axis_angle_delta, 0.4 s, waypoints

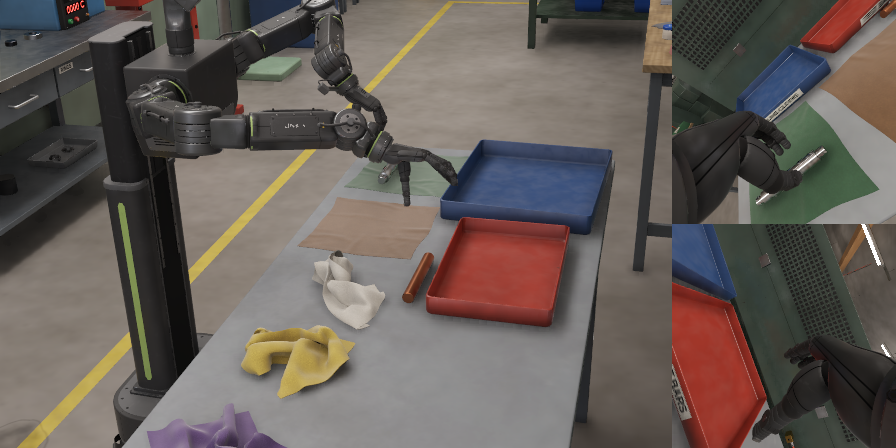R 729 -321 1021, 47 -26 -84, 85 40 35, 81, tips 13 -10 103, 18 89 104, 3 90 105, -11 90 102, -24 88 86. L 459 172 952, 0 0 -100, -100 1 0, 29, tips 12 -18 104, 18 -61 105, 3 -60 105, -10 -61 102, -23 -63 92. Base. Camera 1103 -1980 1757, -30 86 -43, 95 30 -5

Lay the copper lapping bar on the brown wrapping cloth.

right position: -3.3 -1.3 -5.3; rotation: 0.68 0.47 -0.56 32.8; thumb: 0.0 0.0 0.0; index: 0.0 0.0 0.0; middle: 0.0 0.0 0.0; ring: 0.0 0.0 0.0; little: 0.0 0.0 0.0
left position: 0.0 0.0 0.0; gripper: 3.0; thumb: 0.0 0.0 0.0; index: 0.0 0.0 0.0; middle: 0.0 0.0 0.0; ring: 0.0 0.0 0.0; little: 0.0 0.0 0.0
base: 0.0 0.0 0.0
